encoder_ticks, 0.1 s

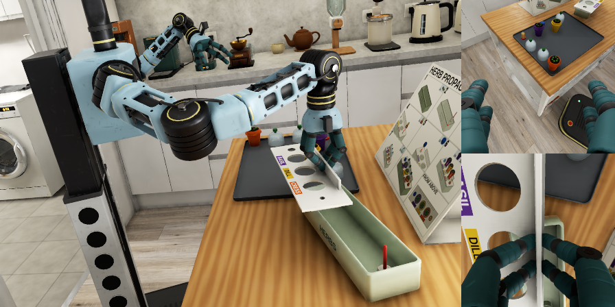R joints 62 63 -51 86 77 -103 24, 494 -410 990, -3 1 -100, 99 -13 -3, 0, tips 19 -6 129, 19 8 130, -19 8 130, -19 -6 130. L joints -10 66 41 117 -67 89 -124, 406 321 1139, 36 -66 -66, -86 -51 3, 112, tips 19 66 131, 19 -66 131, -19 -66 131, -19 66 131. Torso joints 719. Camera 160 -1163 1385, 15 91 -39, 96 -22 -15
2750,2770,1467,3023,2929,875,2326,0,19,-6,129,19,8,130,-19,8,130,-19,-6,130,1937,2799,2511,3381,1289,3063,632,112,19,66,131,19,-66,131,-19,-66,131,-19,66,131,719

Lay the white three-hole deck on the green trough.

2785,2770,1468,2861,2893,874,2130,0,19,27,102,19,-38,79,-19,-38,80,-19,39,79,1937,2799,2511,3381,1289,3063,632,112,19,66,131,19,-66,131,-19,-66,131,-19,66,131,719
